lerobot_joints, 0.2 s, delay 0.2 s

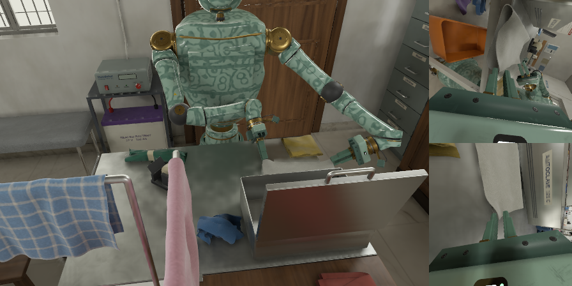R joints 60 -7 -95 94 35 -109 39, 433 151 34, 75 19 -63, 64 3 77, 13. L joints 40 45 -10 42 153 -136 32, 465 419 28, 3 -89 -46, 4 -46 89, 13. Torso joints 291. Base. Camera 1332 -43 769, -81 0 -59, 2 100 -3
{"right_j1.pos": 59.6, "right_j2.pos": -6.9, "right_j3.pos": -95.4, "right_j4.pos": 93.6, "right_j5.pos": 35.1, "right_j6.pos": -108.7, "right_j7.pos": 38.5, "right_grip.pos": 12, "left_j1.pos": 40.3, "left_j2.pos": 45.3, "left_j3.pos": -9.8, "left_j4.pos": 42.4, "left_j5.pos": 152.8, "left_j6.pos": -135.9, "left_j7.pos": 31.5, "left_grip.pos": 12, "t1.pos": 290.9, "forward.pos": 0.0, "left.pos": 0.0, "turn_left.pos": 0.0}

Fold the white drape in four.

{"right_j1.pos": 59.1, "right_j2.pos": -1.5, "right_j3.pos": -88.8, "right_j4.pos": 106.0, "right_j5.pos": 43.7, "right_j6.pos": -115.3, "right_j7.pos": 38.4, "right_grip.pos": 21, "left_j1.pos": 38.4, "left_j2.pos": 44.3, "left_j3.pos": 0.0, "left_j4.pos": 40.9, "left_j5.pos": 143.9, "left_j6.pos": -128.5, "left_j7.pos": 23.9, "left_grip.pos": 28, "t1.pos": 291.3, "forward.pos": 0.0, "left.pos": -0.1, "turn_left.pos": 0.0}
